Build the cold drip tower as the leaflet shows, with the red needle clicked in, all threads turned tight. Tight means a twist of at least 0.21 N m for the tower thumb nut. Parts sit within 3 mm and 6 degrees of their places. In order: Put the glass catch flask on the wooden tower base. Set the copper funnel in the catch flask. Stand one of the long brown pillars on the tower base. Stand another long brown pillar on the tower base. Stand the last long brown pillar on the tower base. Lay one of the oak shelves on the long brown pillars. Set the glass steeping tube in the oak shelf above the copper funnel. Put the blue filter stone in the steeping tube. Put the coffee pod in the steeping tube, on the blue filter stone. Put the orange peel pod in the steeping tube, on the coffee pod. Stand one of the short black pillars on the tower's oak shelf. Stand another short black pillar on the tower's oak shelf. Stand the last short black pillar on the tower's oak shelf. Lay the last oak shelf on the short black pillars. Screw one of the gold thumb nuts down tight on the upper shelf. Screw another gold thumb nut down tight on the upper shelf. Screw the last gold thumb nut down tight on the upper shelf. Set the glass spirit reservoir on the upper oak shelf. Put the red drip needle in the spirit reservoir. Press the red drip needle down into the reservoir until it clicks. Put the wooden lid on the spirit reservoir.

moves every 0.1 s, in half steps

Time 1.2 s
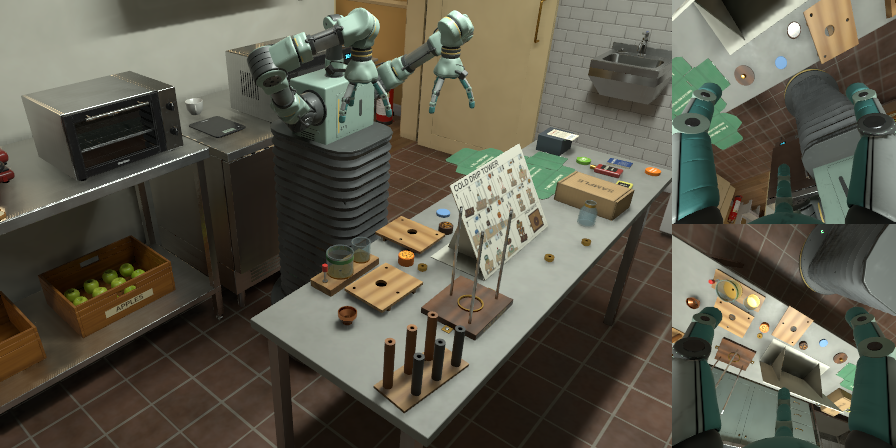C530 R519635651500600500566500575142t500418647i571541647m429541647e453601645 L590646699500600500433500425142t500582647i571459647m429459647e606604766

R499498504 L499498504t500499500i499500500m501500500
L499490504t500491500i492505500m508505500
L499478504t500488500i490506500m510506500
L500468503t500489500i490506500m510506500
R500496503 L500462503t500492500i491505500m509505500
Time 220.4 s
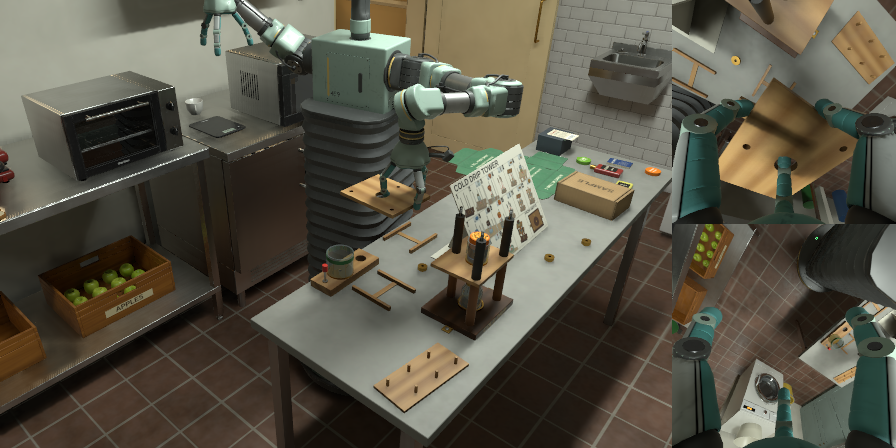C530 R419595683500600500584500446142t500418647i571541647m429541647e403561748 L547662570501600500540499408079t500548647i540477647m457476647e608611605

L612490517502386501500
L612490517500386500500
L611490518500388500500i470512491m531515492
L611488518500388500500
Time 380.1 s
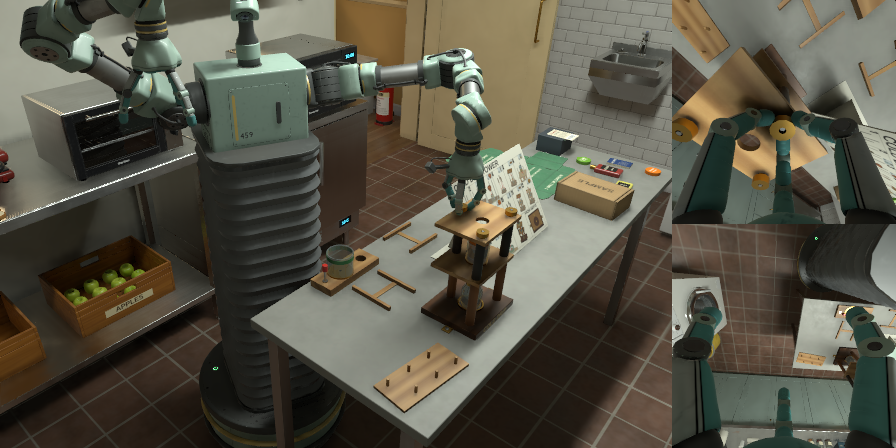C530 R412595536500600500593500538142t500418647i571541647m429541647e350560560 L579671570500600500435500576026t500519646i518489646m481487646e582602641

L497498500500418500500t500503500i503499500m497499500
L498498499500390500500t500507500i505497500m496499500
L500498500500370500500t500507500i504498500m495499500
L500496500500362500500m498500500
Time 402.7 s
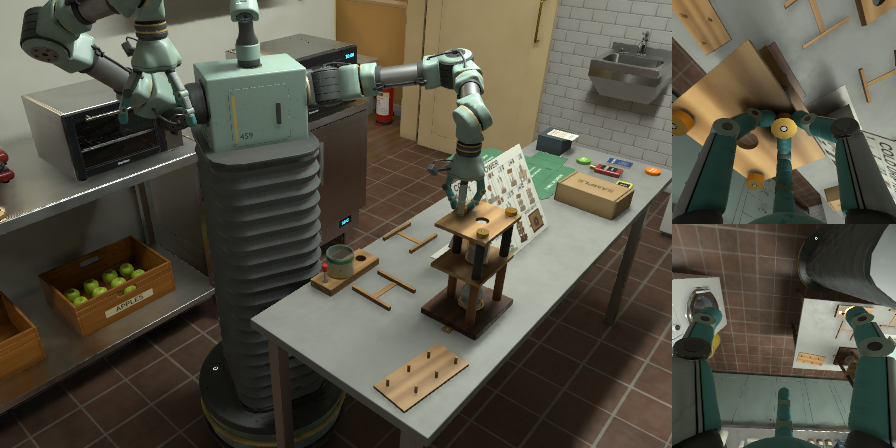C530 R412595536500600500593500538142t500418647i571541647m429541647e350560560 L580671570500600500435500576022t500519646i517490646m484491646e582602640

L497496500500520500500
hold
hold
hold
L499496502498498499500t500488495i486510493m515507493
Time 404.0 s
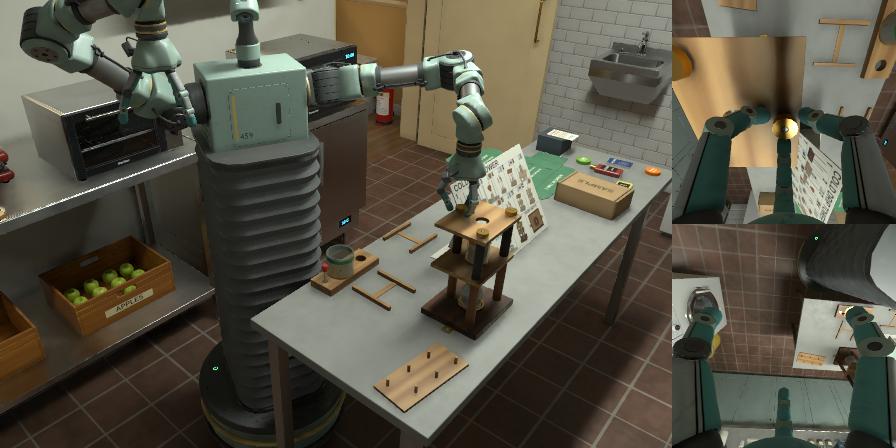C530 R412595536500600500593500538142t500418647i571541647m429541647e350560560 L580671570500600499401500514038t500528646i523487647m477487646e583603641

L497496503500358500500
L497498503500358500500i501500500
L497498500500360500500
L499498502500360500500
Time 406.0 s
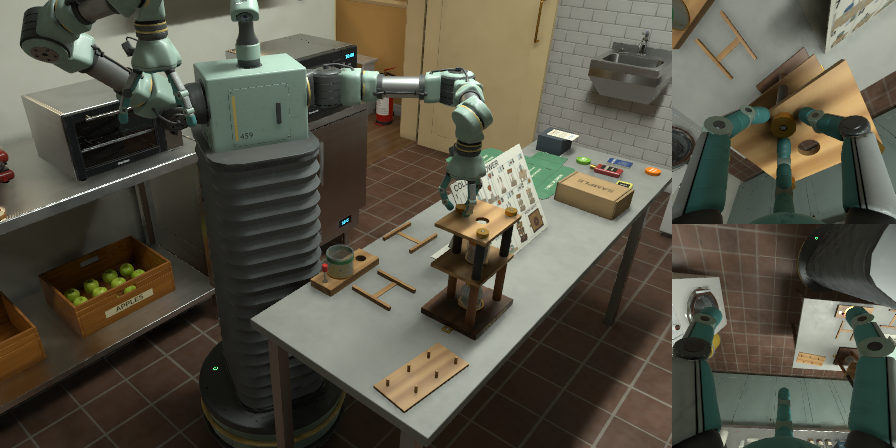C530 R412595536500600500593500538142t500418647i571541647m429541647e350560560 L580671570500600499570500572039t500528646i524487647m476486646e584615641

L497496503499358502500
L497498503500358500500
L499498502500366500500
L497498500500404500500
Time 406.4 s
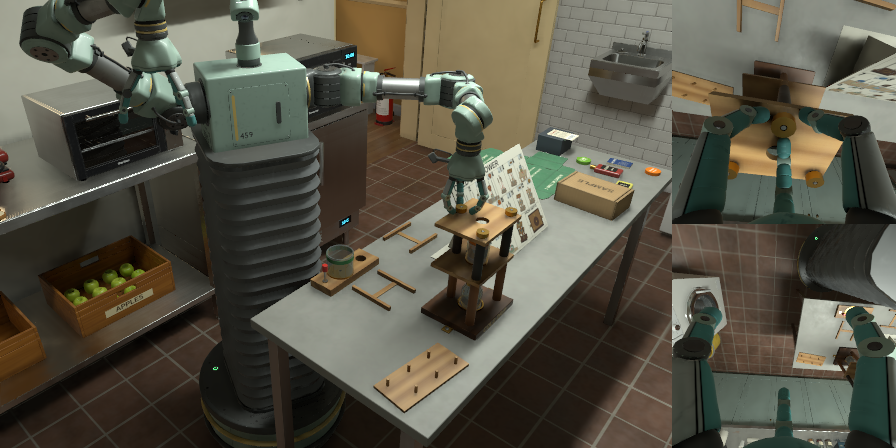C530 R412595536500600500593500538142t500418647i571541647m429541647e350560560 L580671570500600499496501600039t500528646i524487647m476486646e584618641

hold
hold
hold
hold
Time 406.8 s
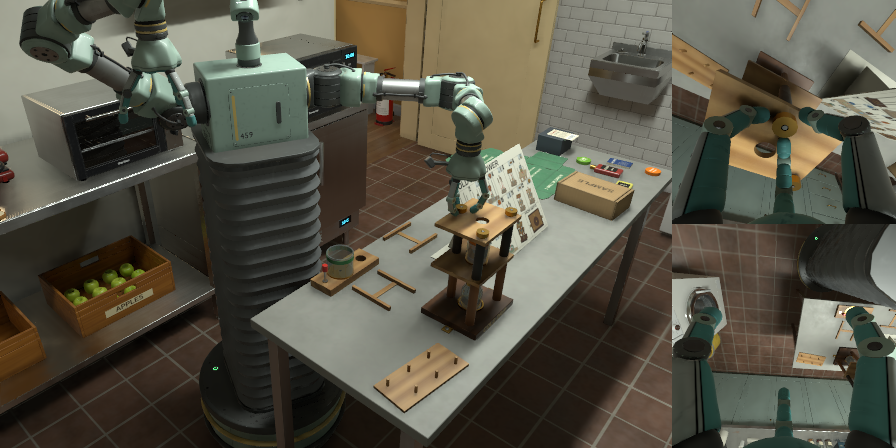C530 R412595536500600500593500538142t500418647i571541647m429541647e350560560 L580671570500600500474501597039t500528646i524487647m476486646e584619641

L497496503500500500500
Lt500495500i496502500m503502500
L499496504502502501500
L499498504502508501500t500495500i496502500m503502500
L499498504502512501500t500495500i496502500m503502500
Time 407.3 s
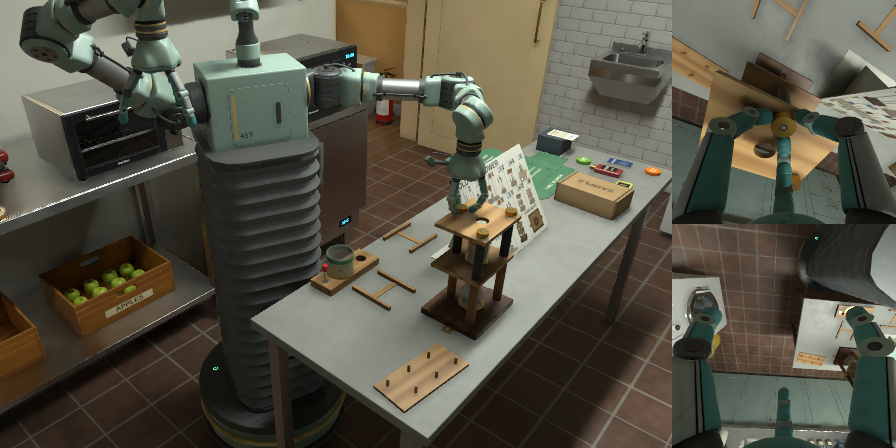C530 R412595536500600500593500538142t500418647i571541647m429541647e350560560 L580671570500600500476500597030t500522646i520488647m479488646e584618641

L499498502500524500500t500496500i496502500m503502500
L499496502499540502500t500495500i499500500m503502500
L499496502497568500500t500501500m504502501
L499496502498598499500t500499499i498502499m501500500
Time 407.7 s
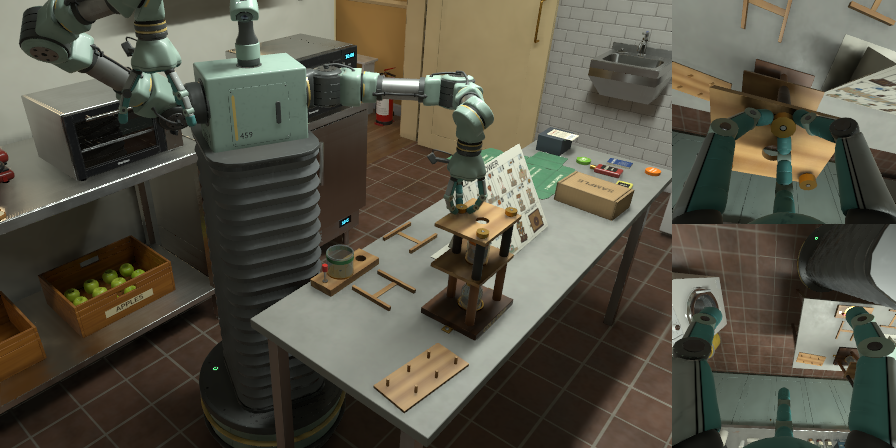C530 R412595536500600500593500538142t500418647i571541647m429541647e350560560 L580671570499600500503500600027t500521647i519488647m481490647e584618641

L499498502498620499500t500490496i487509494m511506495
L497498500500632500500t500480491i477515486m521511487
L497498503500636500500t500476487i471519480m528515481
L499496502500638500500i472518480
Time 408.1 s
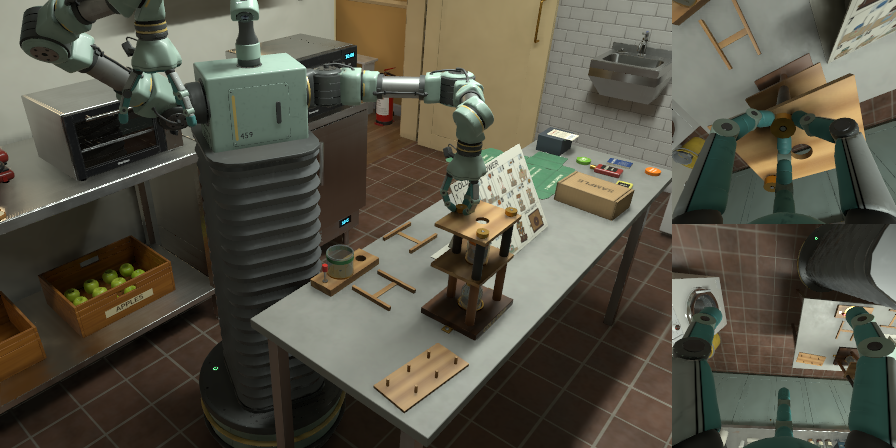C530 R412595536500600500593500538142t500418647i571541647m429541647e350560560 L580671570499600500570500571023t500519646i517489646m483491646e584616641

L496496502500638500500
L496496502498638499500
L496496502498638499500
L497496503498638499500e498480496
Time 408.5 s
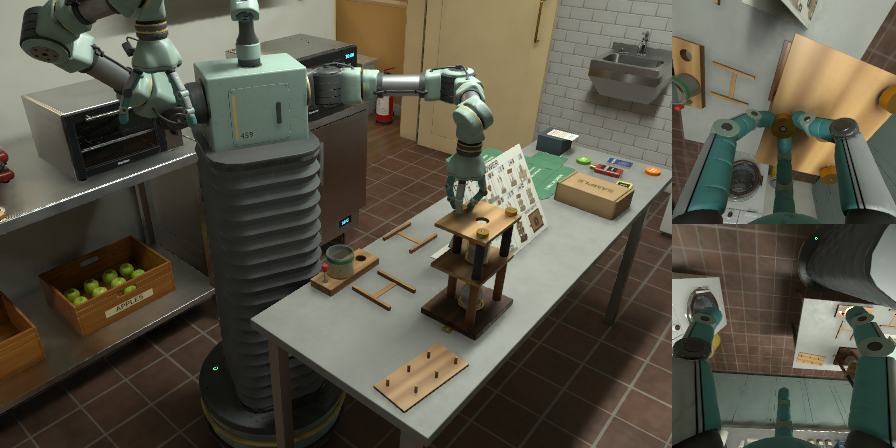C530 R412595536500600500593500538142t500418647i571541647m429541647e350560560 L580671570500600500600500500023t500518646i517489646m483491646e584613641

L497496503500638500500
L497496503500638500500
L497496503500614500500
L497496503500572500500
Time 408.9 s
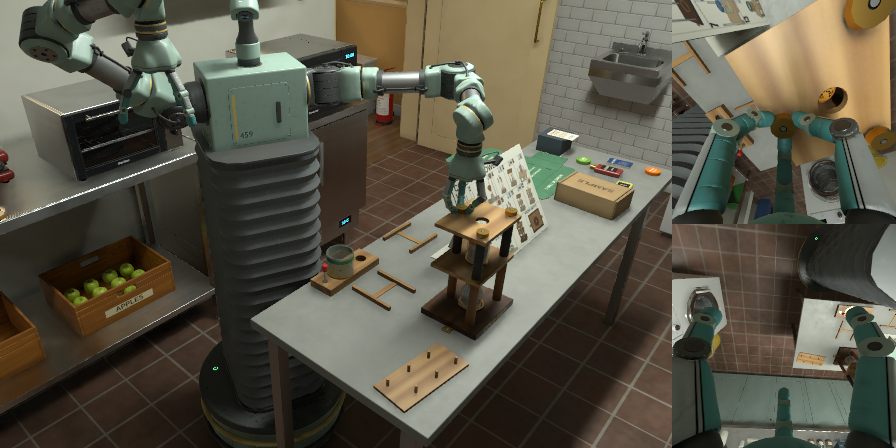C530 R412595536500600500593500538142t500418647i571541647m429541647e350560559 L580671570500600500574500433023t500519646i517489646m483491646e584610641

Li474519481m527514482
hold
hold
hold
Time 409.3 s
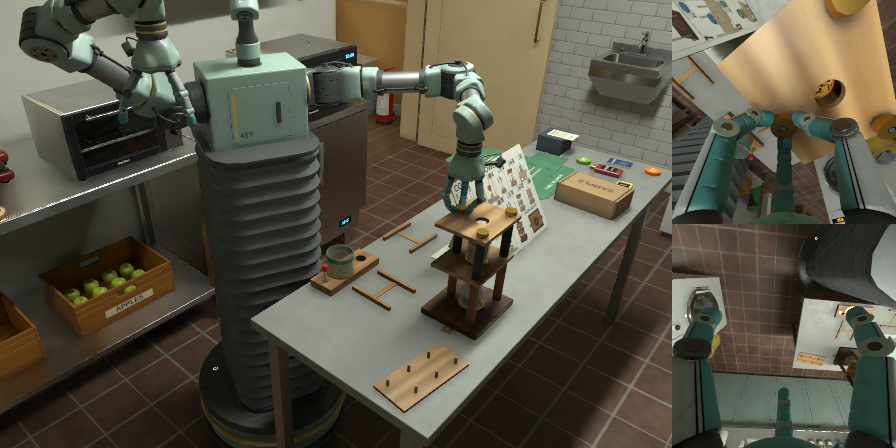C530 R412595536500600500593500538142t500418647i571541647m429541647e350560559 L580671570500600500568500427023t500519646i517489646m483491646e584610641

L497496503500522500500t500474484i469521475m532516476
L497496503500548500500t500464474i459526459m542522460
L499496504500584500500t500463473i457527457m542523458
L499496504500612500500t500463472i457527456
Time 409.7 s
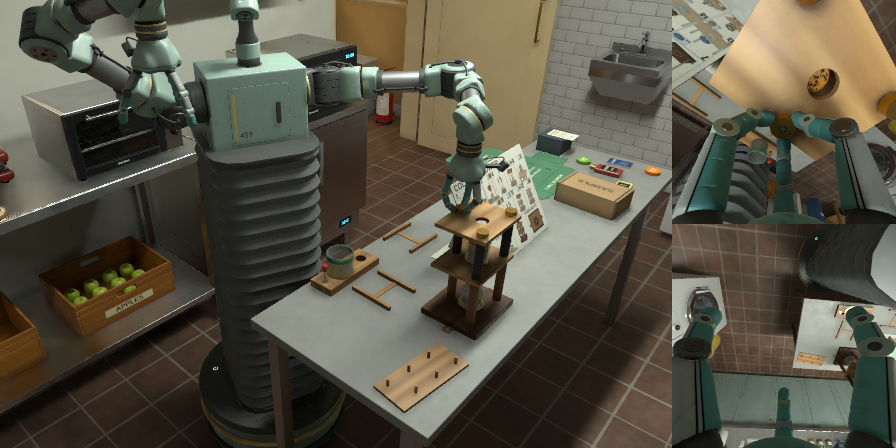C530 R412595536500600500593500538142t500418647i571541647m429541647e350560559 L580671570500600500543500410022t500518646i517490646m484490645e584609641

L499494504499632502500t500463473m542524458
L499494504497632500500
L499494504497596500500
L499494504498552499500
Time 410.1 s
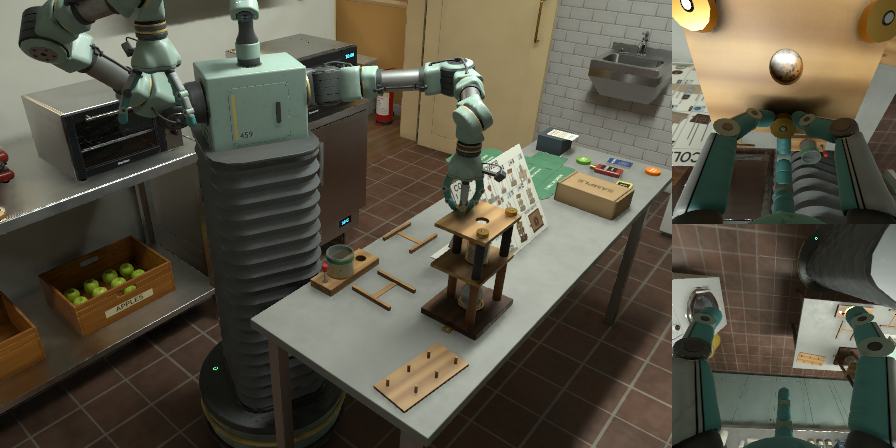C530 R412595536500600500593500538142t500418647i571541647m429541647e350560559 L580671570499600500479500402022t500518646i517490646m483491645e583608641

L499494504500520500500
hold
hold
hold
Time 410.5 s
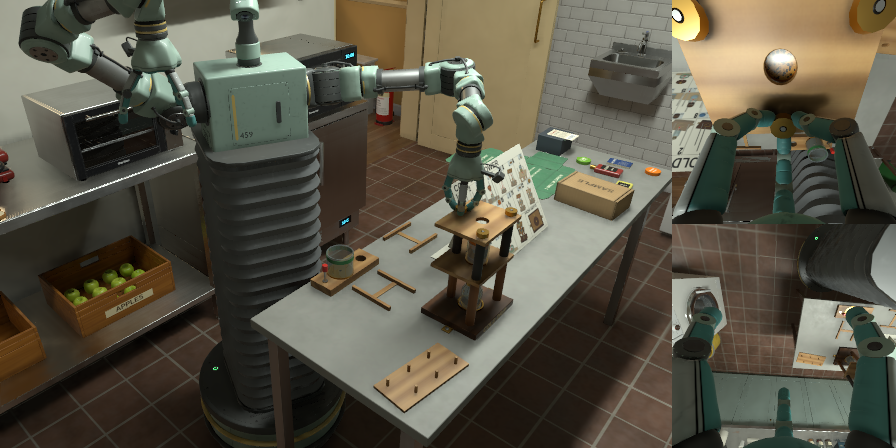C530 R412595536500600500593500538142t500418647i571541647m429541647e350560559 L580671570499600500474500403022t500518646i517490646m483491645e583608641

L499494504500532500500
L499494504500566500500
L499494504500592500500
L500494503500594500500
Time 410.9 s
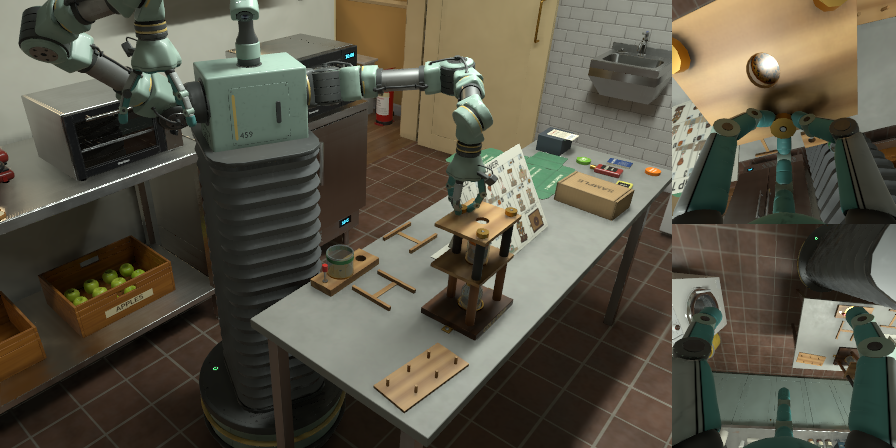C530 R412595536500600500593500538142t500418647i571541647m429541647e350560559 L580671570499600500442500419022t500518646i517490646m483491645e583607641

L500494503500570500500
hold
hold
hold
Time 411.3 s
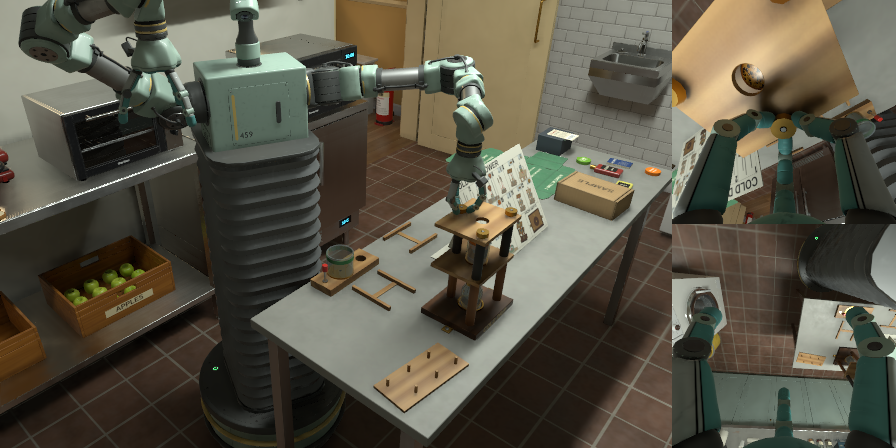C530 R412595536500600500593500538142t500418647i571541647m429541647e350560559 L580671570499600500425500434022t500518646i515489646m482492645e583606641

hold
Li459528457m544521457
L499494504498518499500
L499494504498550499500
L499494504498580499500e497488495
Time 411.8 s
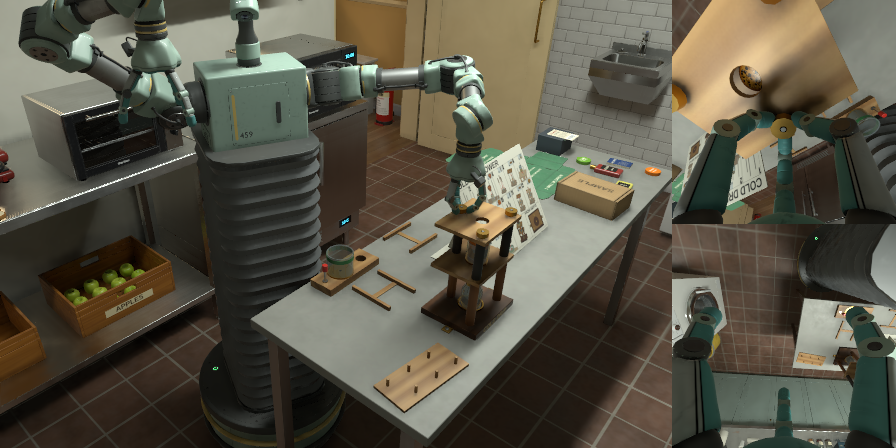C530 R412595536500600500593500538142t500418647i571541647m429541647e350560559 L580671570500600500419500441022t500518646i516489646m483492645e583606641

L500494503500596500500
L500494503500584500500
L502494504500554500500i461531457m545520457
hold
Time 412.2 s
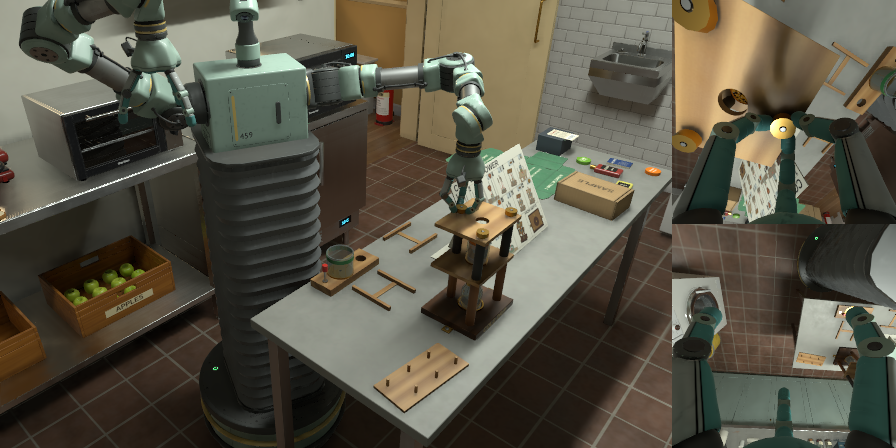C530 R412595536500600500593500538142t500418647i571541647m429541647e350560560 L579671570499600500401499484022t500518645i513485645m482496645e583605641

Li463535457m546514458
hold
Li464536456m546513459
L500494503500508500500
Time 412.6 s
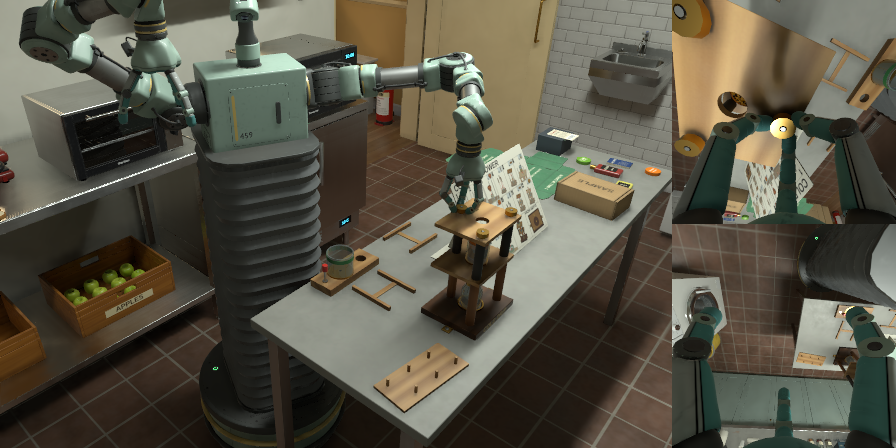C530 R412595536500600500593500538142t500418647i571541647m429541647e350560560 L579671570499600500401499487022t500518645i513485645m482497645e583604641

L500494503498534499500i464537455m546512459
L500494503498566499500
L502494501498590499500t499463472i465538455m547510459
L502494501500596500500
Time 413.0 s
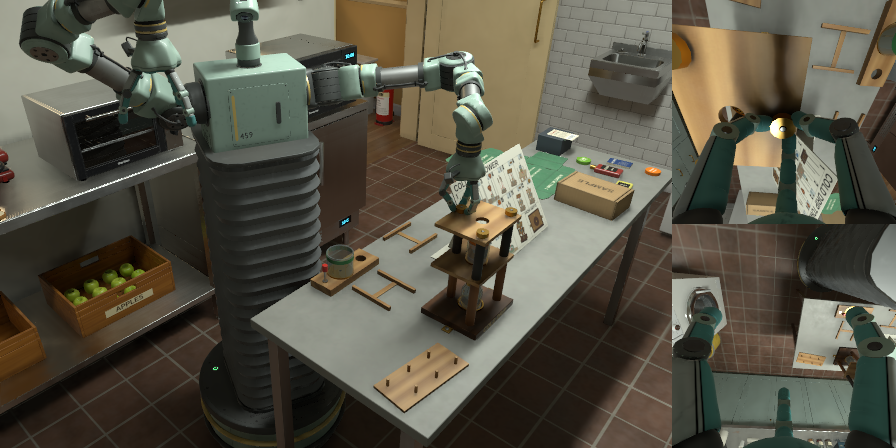C530 R412595536500600500593500538142t500418647i571541647m429541647e350560560 L579671570499600500402499522022t500518645i512484645m482497644e583604641

L500494500500572500500t499463472i466540456m547509460
hold
L500494500500518497500t499464473i467542456m547507461
Lt499464473i467542455m548505460
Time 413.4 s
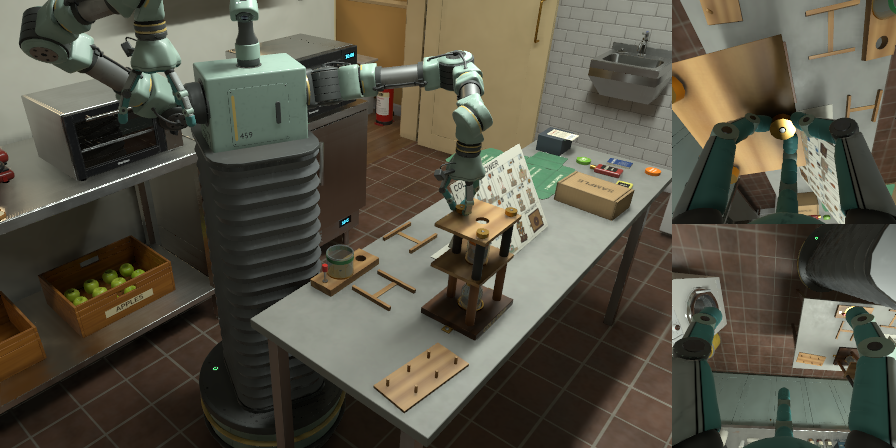C530 R412595536500600500593500538142t500418647i571541647m429541647e350560560 L579672570499600500410499544021t500517645i513484645m481499644e583603641

Lt499464474
Lt499464474i468543455m549504461
L503492500500516500500t498464474m549503461
L503492500500538500500t498464473m549502460
L503492500498546499500t498464473m550502460
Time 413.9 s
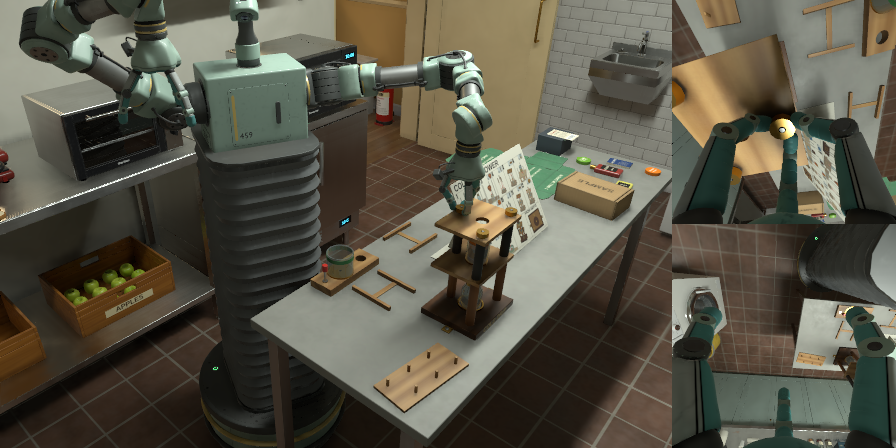C530 R412595536500600500593500538142t500418647i571541647m429541647e350560560 L579672571499600501413499550021t500517645i513483645m482499644e583603641

L501492498498536499500t498464473i467544454m548501461
Lt498464474m546500464
Lt498464474m546500464
Lt498464473
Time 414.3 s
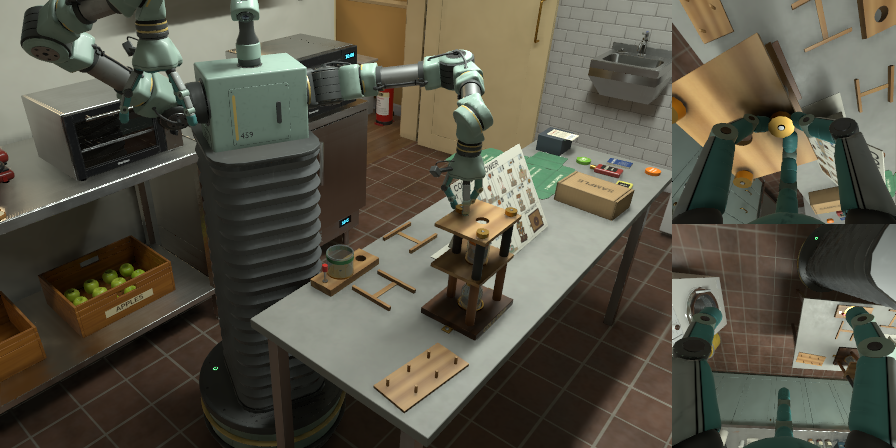C530 R412595536500600500593500538142t500418647i571541647m429541647e350560560 L580672571499600500422499562020t500517645i513482645m484500643e583603641

Lt498464473
Lt499471481i466539459m541505468
Lt500489495i483516489m516501493
Lt500501500i500500501m499500500
Lt500502500i502499500m499498500
Lt500502500i504499500m499497500
